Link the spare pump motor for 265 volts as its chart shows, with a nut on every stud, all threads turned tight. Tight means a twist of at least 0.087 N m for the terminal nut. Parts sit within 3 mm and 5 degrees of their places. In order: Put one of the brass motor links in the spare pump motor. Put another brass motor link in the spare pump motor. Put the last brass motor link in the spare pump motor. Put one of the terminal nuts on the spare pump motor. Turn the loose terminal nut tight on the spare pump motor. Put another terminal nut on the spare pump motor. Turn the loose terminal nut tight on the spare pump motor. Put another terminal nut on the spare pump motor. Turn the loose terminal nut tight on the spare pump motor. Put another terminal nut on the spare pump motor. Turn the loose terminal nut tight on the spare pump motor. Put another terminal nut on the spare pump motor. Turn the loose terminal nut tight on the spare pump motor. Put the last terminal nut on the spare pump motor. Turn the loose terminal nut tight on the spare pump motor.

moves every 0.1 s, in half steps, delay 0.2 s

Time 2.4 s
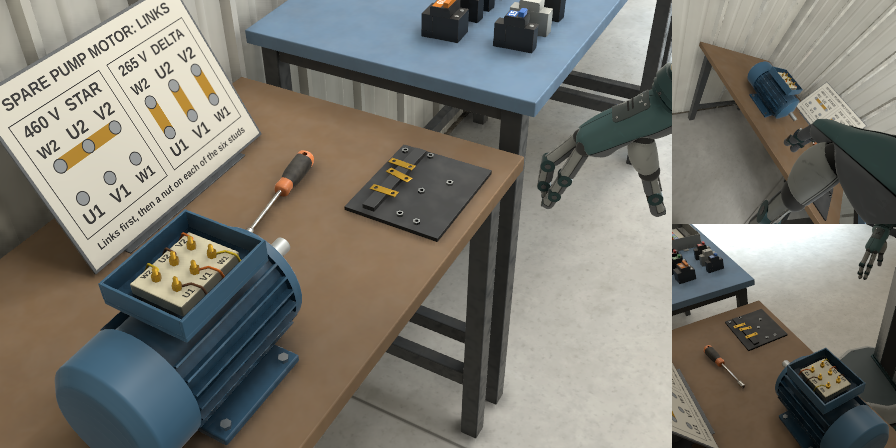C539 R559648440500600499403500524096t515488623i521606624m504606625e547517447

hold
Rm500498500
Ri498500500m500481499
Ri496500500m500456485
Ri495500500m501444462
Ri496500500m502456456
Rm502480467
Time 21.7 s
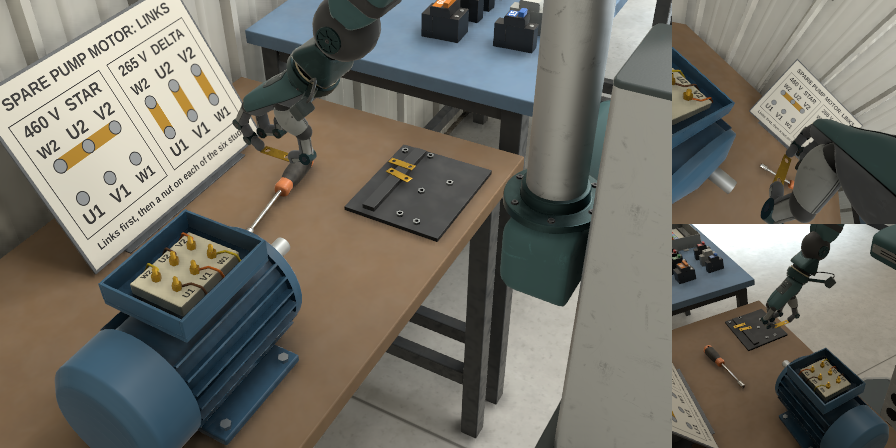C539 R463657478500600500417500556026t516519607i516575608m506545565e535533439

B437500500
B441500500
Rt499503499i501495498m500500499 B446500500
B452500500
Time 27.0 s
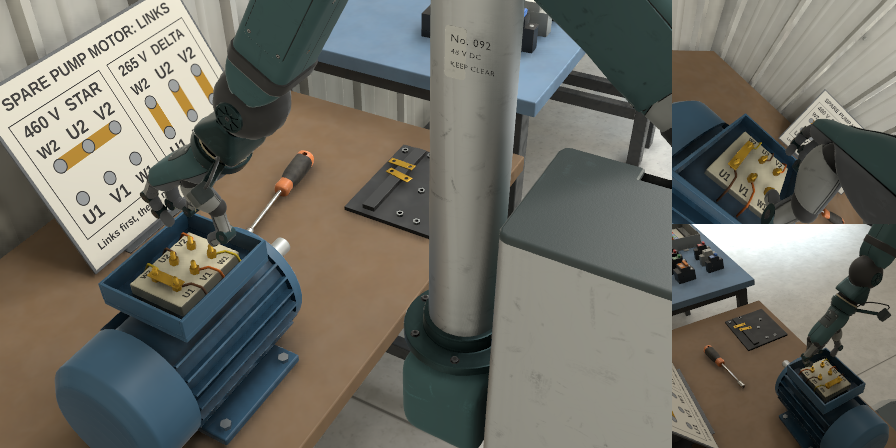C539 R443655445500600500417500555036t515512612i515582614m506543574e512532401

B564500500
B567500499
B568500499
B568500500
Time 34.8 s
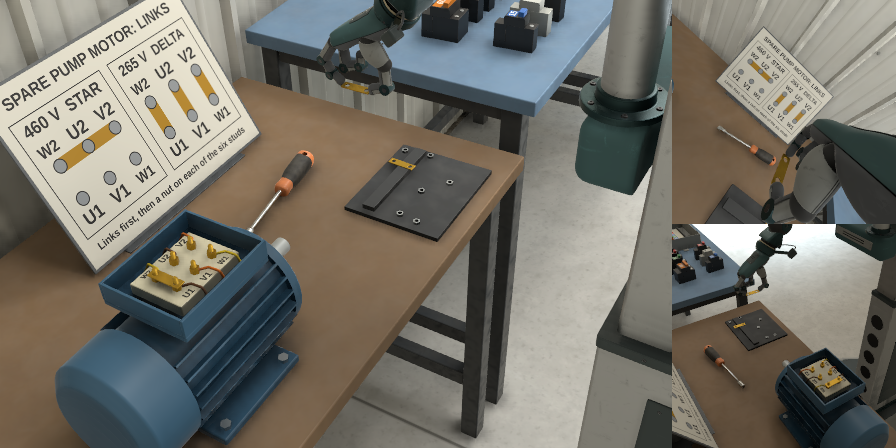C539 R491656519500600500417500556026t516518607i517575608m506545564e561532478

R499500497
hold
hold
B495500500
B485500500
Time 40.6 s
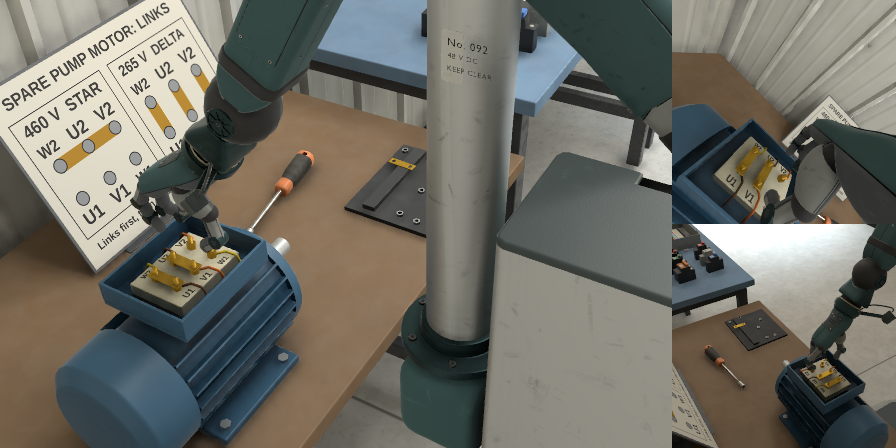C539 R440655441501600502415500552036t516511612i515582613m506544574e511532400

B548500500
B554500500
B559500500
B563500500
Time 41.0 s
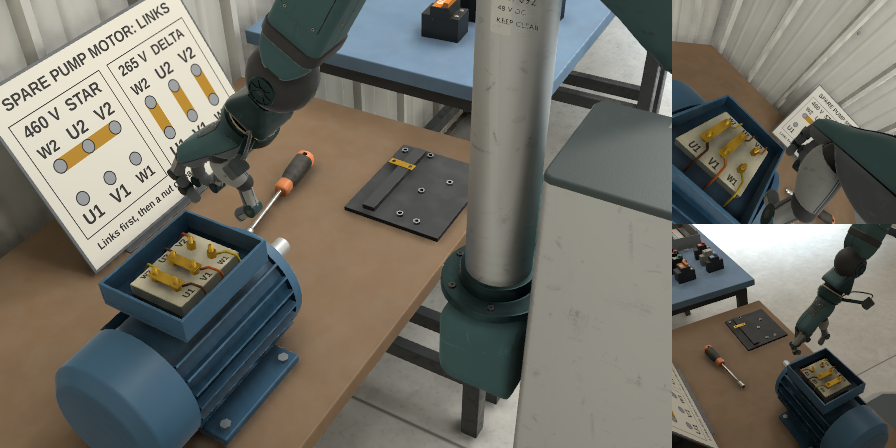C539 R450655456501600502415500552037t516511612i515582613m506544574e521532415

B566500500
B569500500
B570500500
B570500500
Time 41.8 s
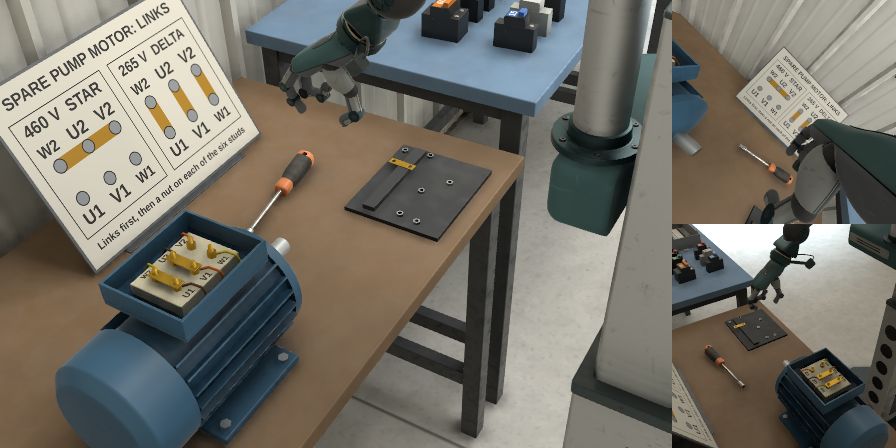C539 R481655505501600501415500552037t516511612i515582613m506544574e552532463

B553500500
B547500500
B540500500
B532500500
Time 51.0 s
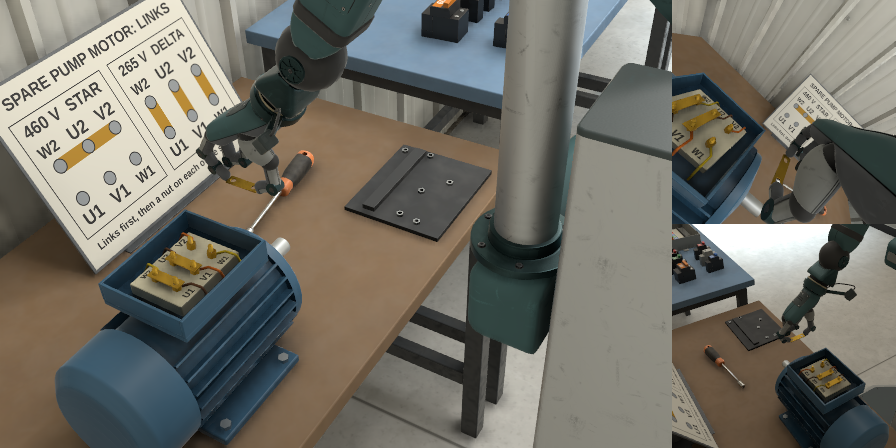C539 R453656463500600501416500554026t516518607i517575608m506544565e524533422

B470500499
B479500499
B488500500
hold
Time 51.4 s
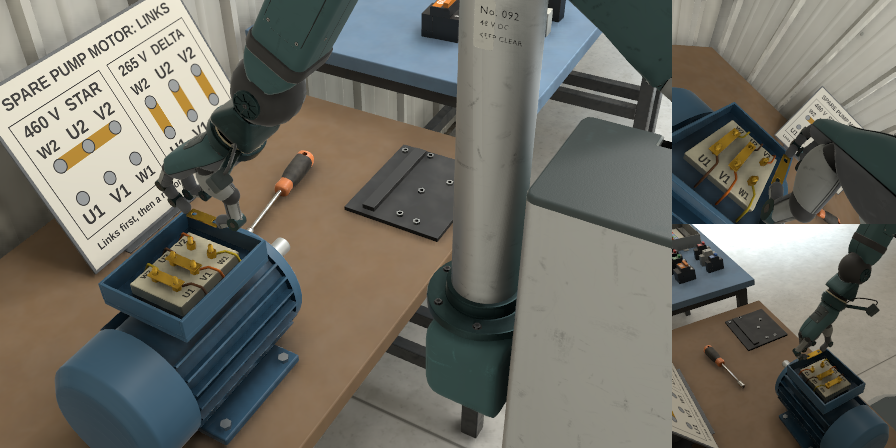C539 R444656449500600501416500554026t516518607i517575608m506544565e515533407

hold
hold
hold
hold
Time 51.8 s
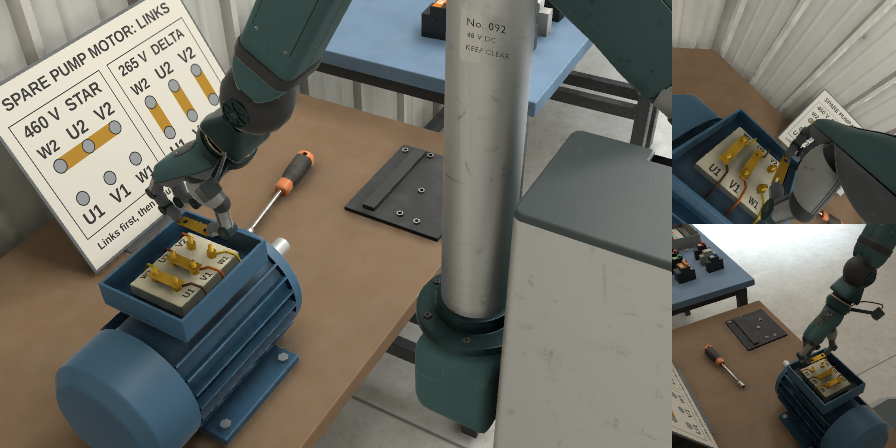C539 R442656446500600501416500554026t516518607i517575608m506544565e513533405

hold
hold
R502510496
R504518493
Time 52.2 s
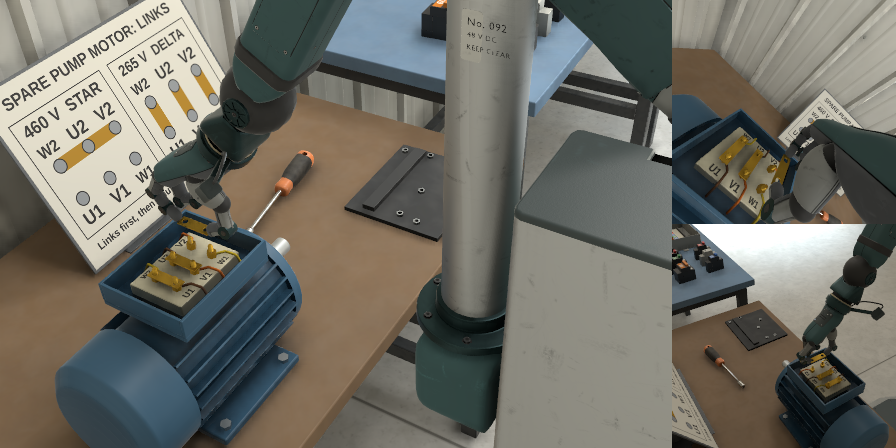C539 R442656446500600501416500554026t516518607i517575608m506544565e513533405

R503520495
R501516498
R500512500
R500510500
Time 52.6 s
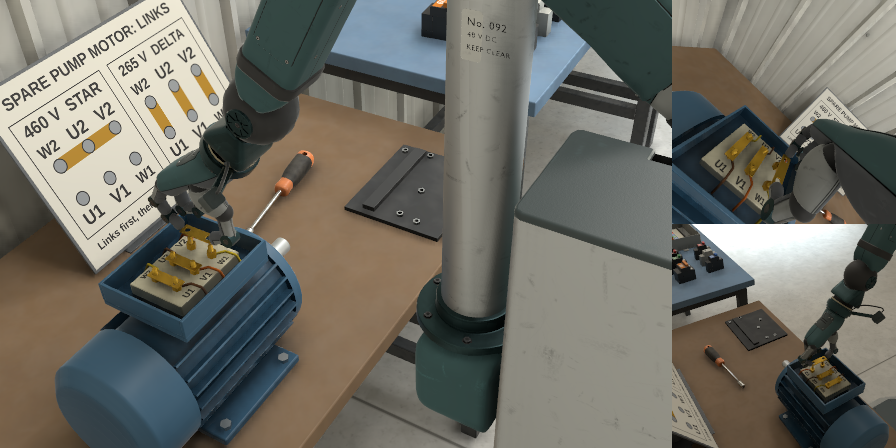C539 R443659445500600500416500554026t516518607i517575608m506544565e512534405

R502510501
R502508501
R500508500
R500508500
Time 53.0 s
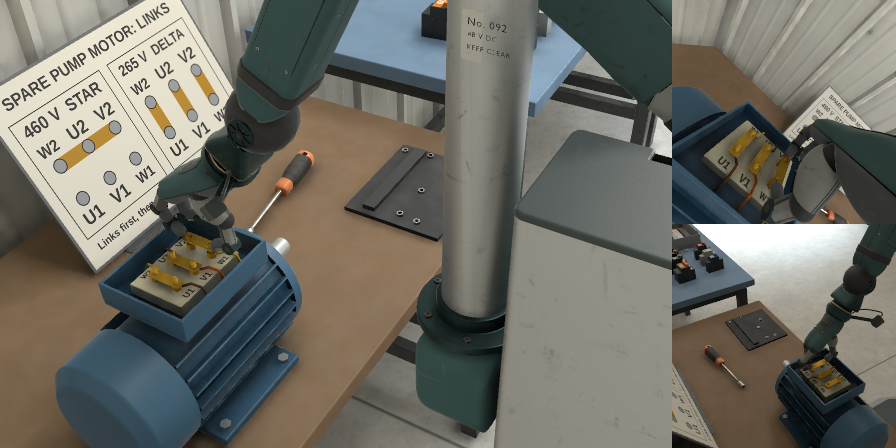C539 R443662445500600501416500554026t516518607i517575608m506544565e510536406

hold
hold
hold
Rt500502499i500498500
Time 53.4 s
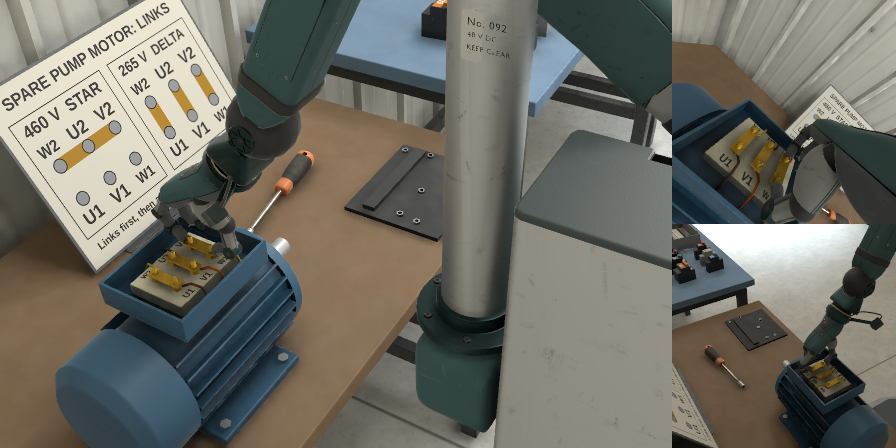C539 R443663446500600501416500554026t516518607i517575608m506544565e510537407

Rt500501500i500499500
Rt499498501i500502500
Rt499495503i499504501
Rt499493506i499508506m500500502
Rt499495504m500500506
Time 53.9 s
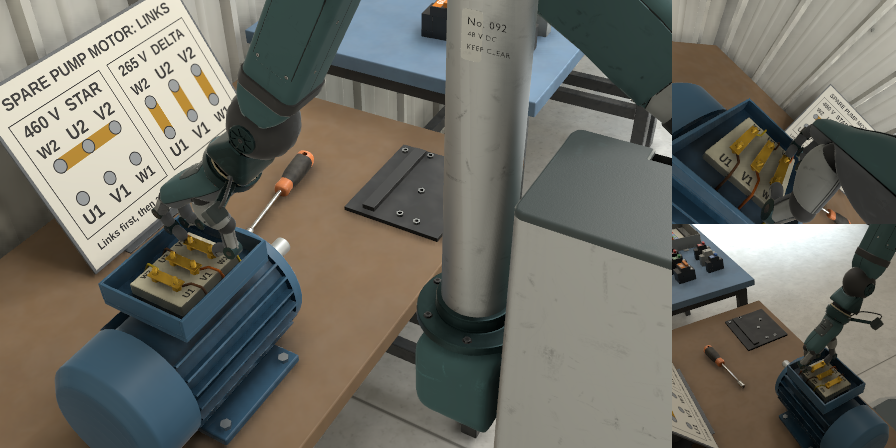C539 R443663446500600501416500554027t516517608i516575608m506544565e510537407

Rm500500506
Rm500500506
R500494500m500500504
R500480500m500500503
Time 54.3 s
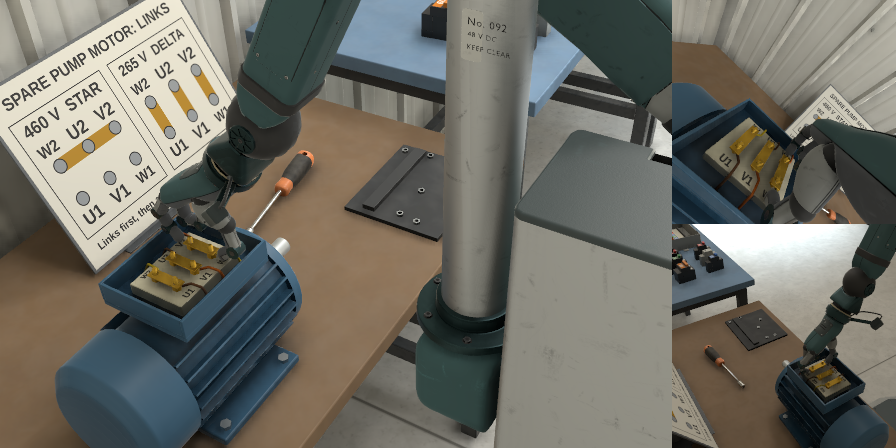C539 R443663446500600501416500554037t515511612i515583614m506544570e510537407

R501466498m500500502
R501458498
R500466500
R500484500
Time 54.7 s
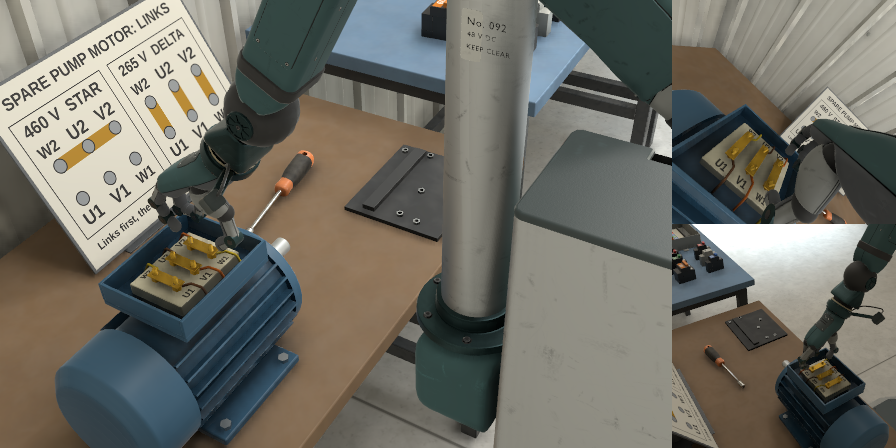C539 R443658445500600501416500554037t515512612i515583614m506543574e512534405

hold
hold
B503500503
B510500511
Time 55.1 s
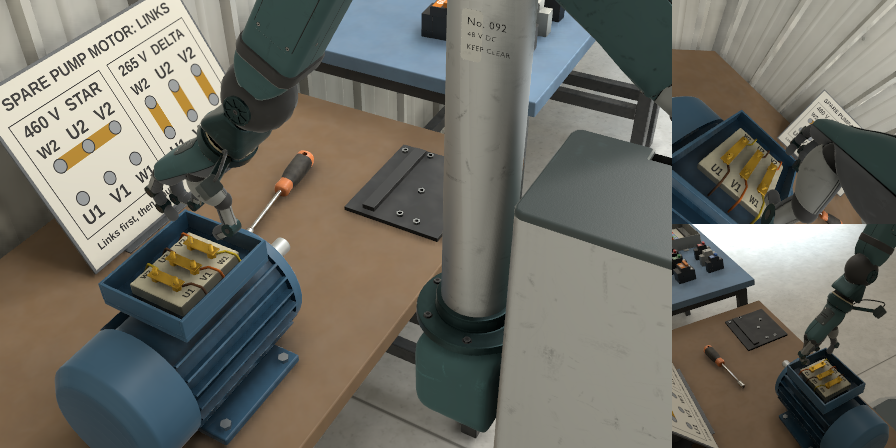C539 R443655445500600500416500554037t515512612i515583614m506543574e514532404

B522500523
R501500503500498500500 B533501534
B543502545
R500500500 B551502553
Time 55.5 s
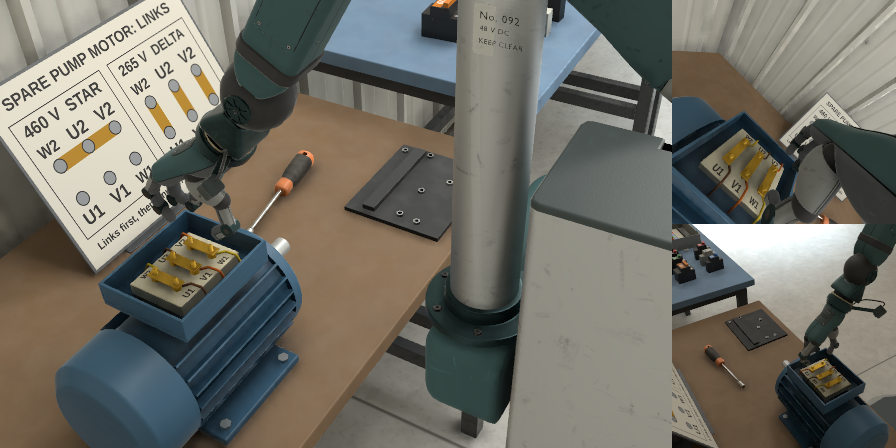C539 R442655445500600501413500550037t515512612i515583614m506543574e514532407

B558503559
B563504565
R500500500 B565504567
B565504565
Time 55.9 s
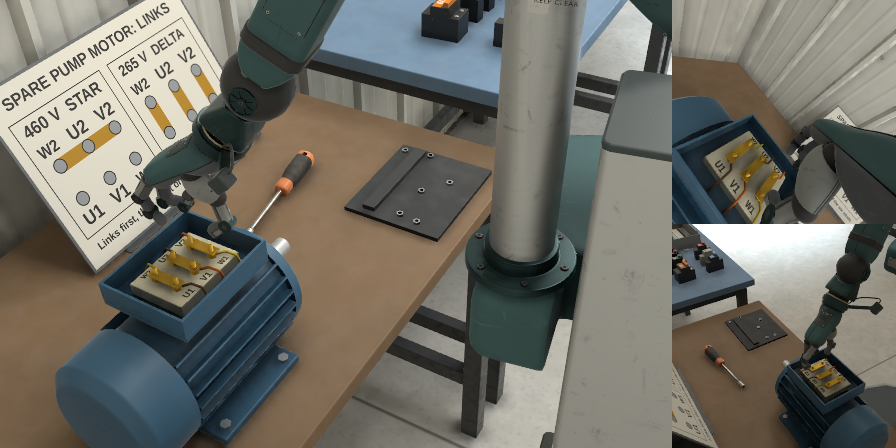C539 R440655445500600501406500534037t515512612i515583614m506543574e518532418

B563504564
B560504561
B554503554
B546502546
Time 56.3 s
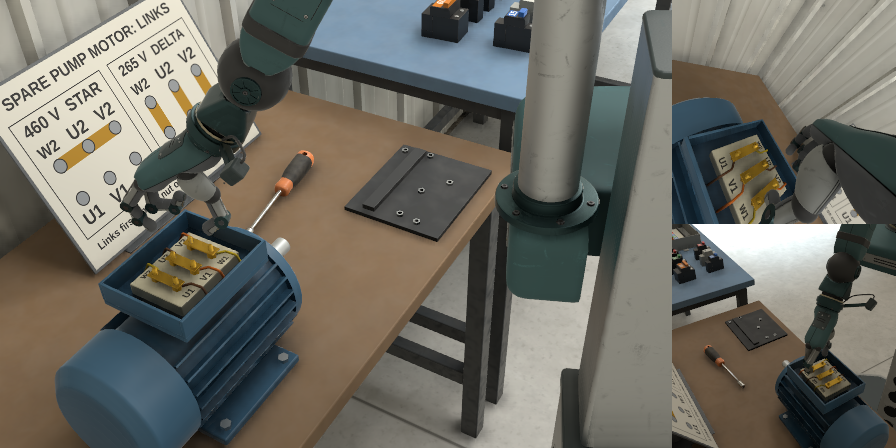C539 R438655444500600501401500514037t515512612i515583614m506543574e519532434

R500500500 B537502537
B527501527
B515501514
R502498501
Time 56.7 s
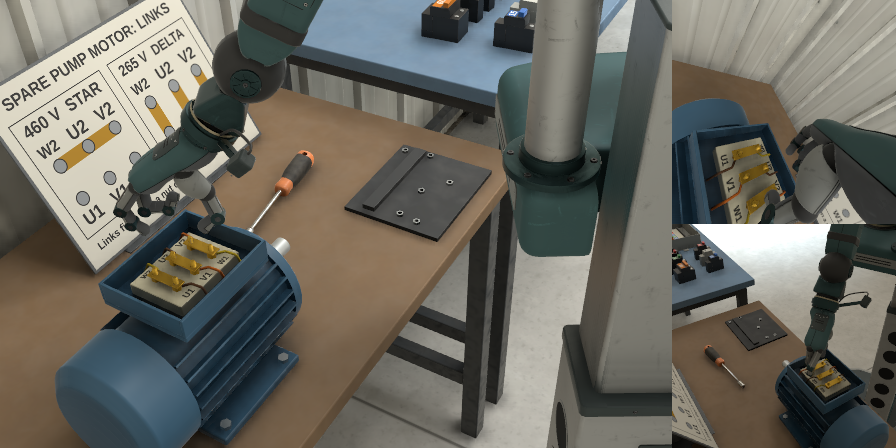C539 R436655444500600501400500500037t515512612i515583614m506543574e518532445

hold
hold
hold
hold
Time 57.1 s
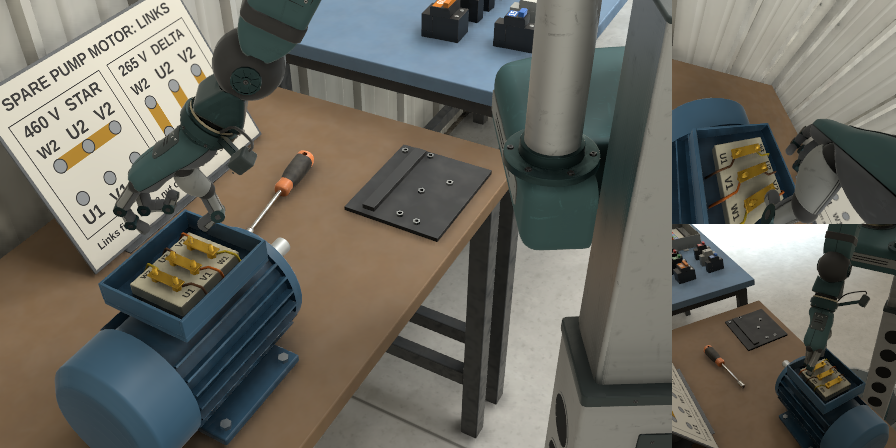C539 R436655444500600501400500499037t515512612i515583614m506543574e518532448

R503490504500500500500t501508495i501490494 B500500500
R509480509500502500500t502512495i501488494
R525480526500506500500t502511495i501489495
R541484543500508500500i501493498
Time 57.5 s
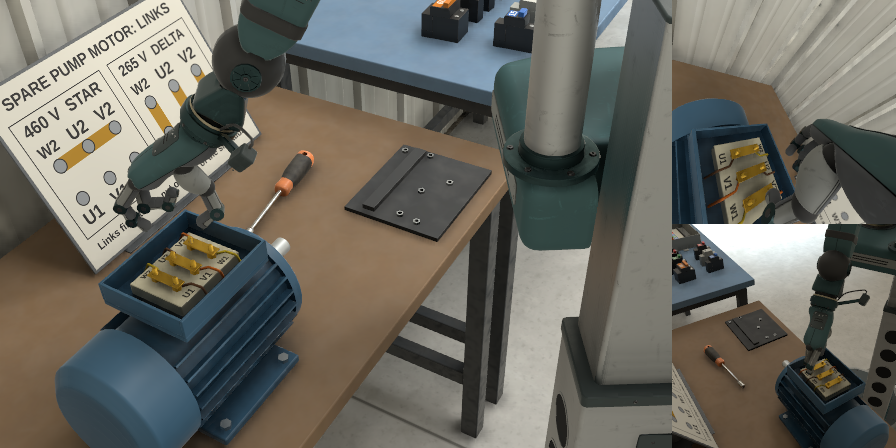C539 R437653445500600501400500500030t515515610i516578611m506543574e519531448

R556492559500512500500t501508499i501494500
R566498573500516500500i501495500
R572504580500520500500t500499500i500498499
R574508581498520499500t500502498i501491497m500500498
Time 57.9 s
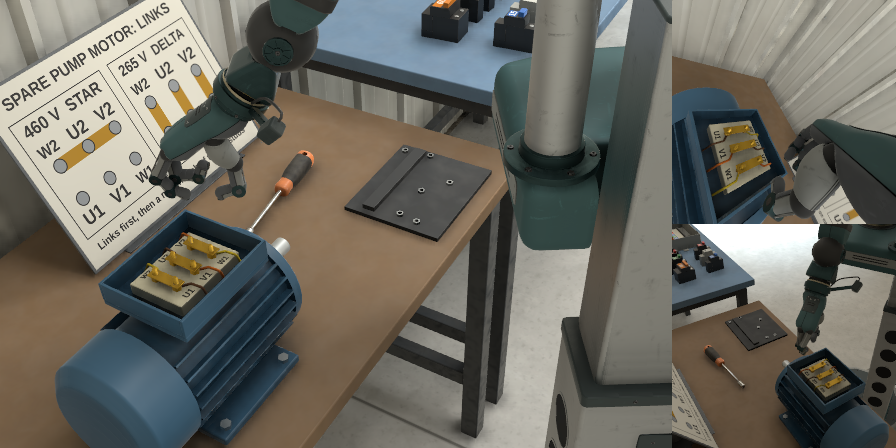C539 R447651455499600501400499507015t517526607i517568608m506543574e524526451

R574514581501522498500t501500500i500498500m500500501
R571520582501522498500t500503500m500500501
R571526582501522498500t500504499i500498499m500501500
R572530580500524500500t500501500i500501500m500501500
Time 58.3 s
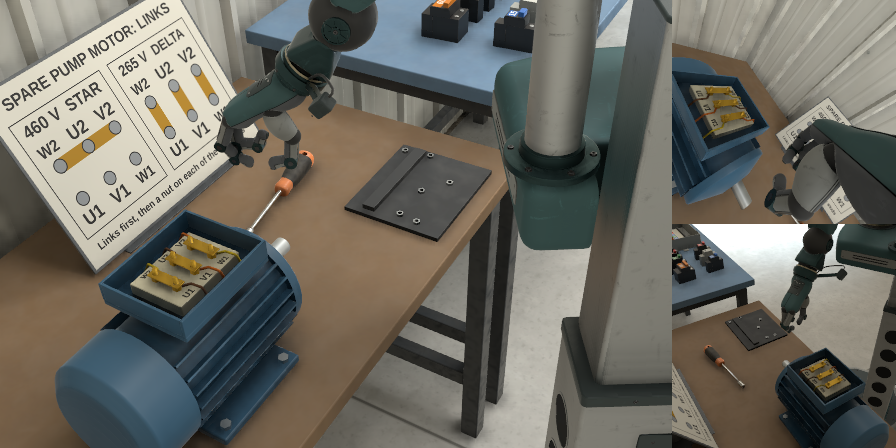C539 R463653472500600500403500523010t517528606i518562607m506543574e530522459

R570534579500524500500
R568538578501524498500m500500501
R568542578501524498500
R567548576500524500500
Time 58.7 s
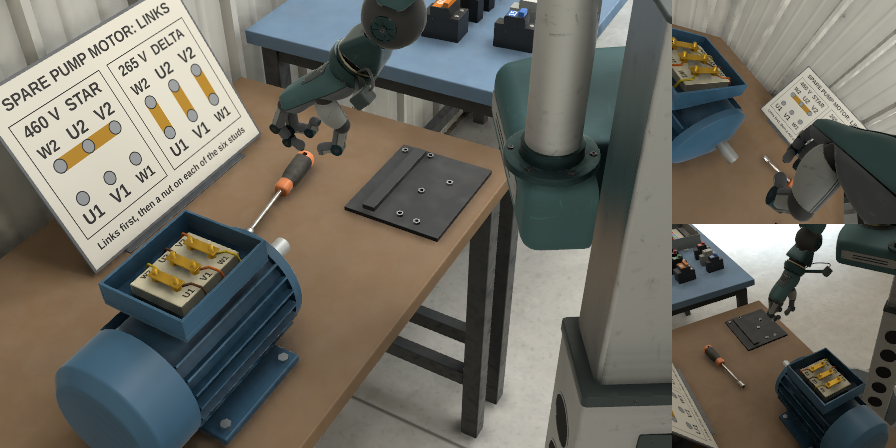C539 R477660488500600500408500540009t517530606i518563607m506544574e531523468

R566554573500524500500
R565556572500524500500
R563558571500524500500
R564560570500524500500
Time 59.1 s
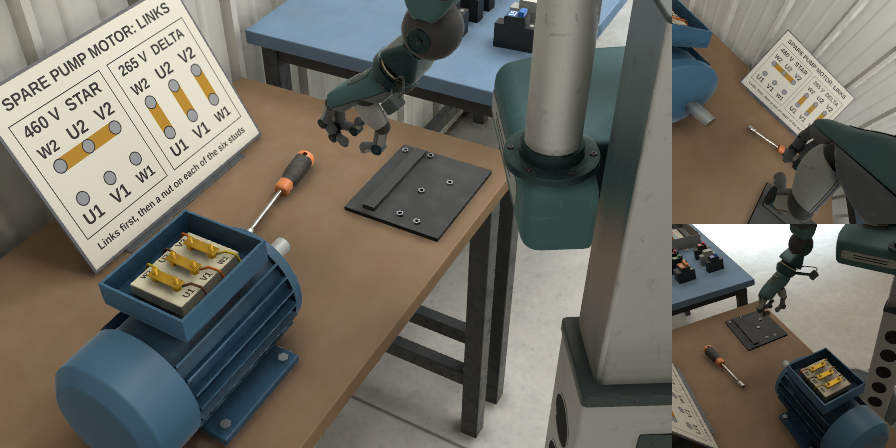C539 R492671503500600500417500556009t518530606i518564607m506544574e530530480

R565562568502524501500
R562562569502524501500
R563560567500524500500
R559560565500522500500
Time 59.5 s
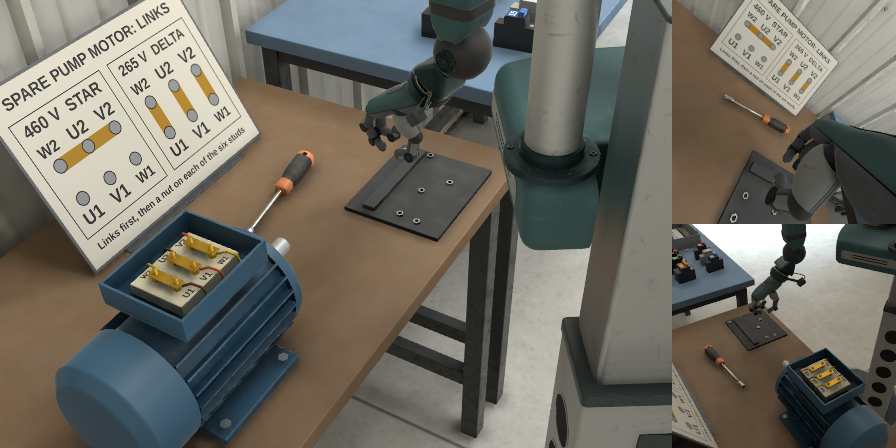C539 R505684518500600500429500571009t518530606i518564607m506544574e530542496

R549564554501518498500
R536566536500512500500
R522556520502506501500
R509540509502502501500
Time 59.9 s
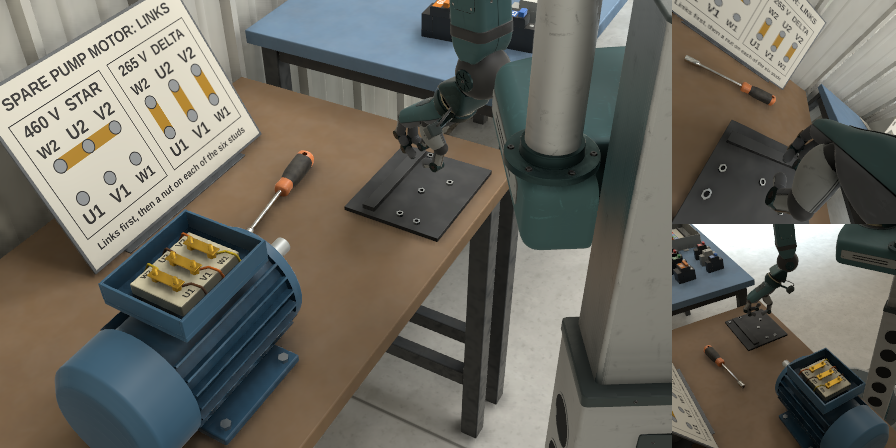C539 R516698530500600499441501581009t518530606i518564607m506544574e534555510

R503522504
R502506501500500500500
hold
hold
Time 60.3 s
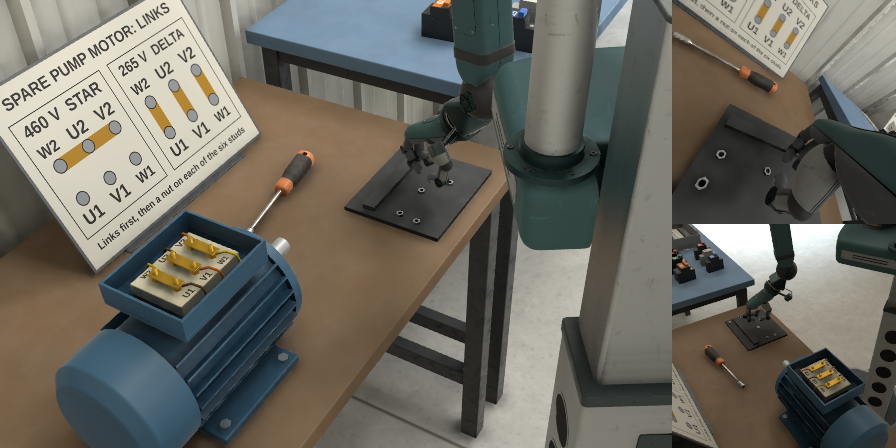C539 R517706531500600500443500582009t518530606i518564607m506544574e534565514

R495512497500498500500
R489526495500496500500
R490528497
R495522497500498500500
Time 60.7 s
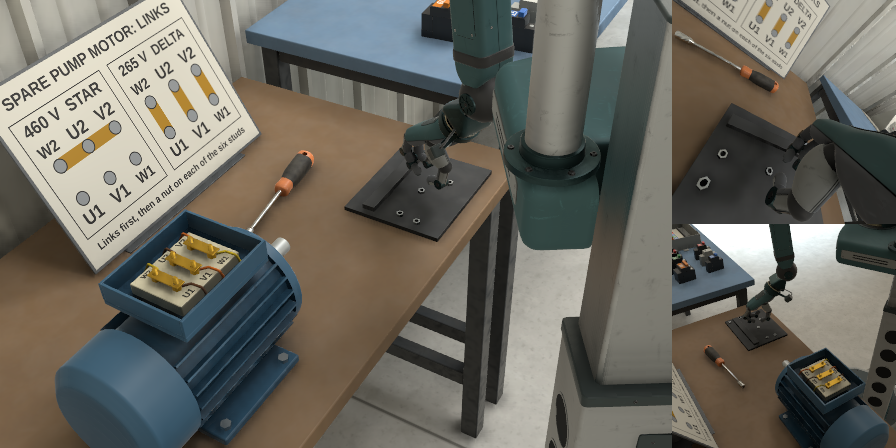C539 R517707531500600500442500581009t518530606i518564607m506544574e534566514

R498514499
R500508500
hold
hold
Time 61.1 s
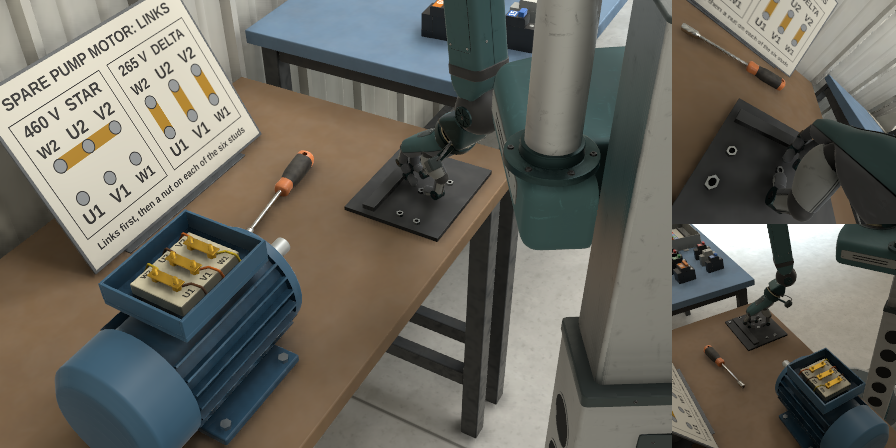C539 R515712531500600500441500581009t518530606i518564607m506544574e532571515

Rt500505500i500496500
hold
Ri500496500
Ri500495500
Rt500501500
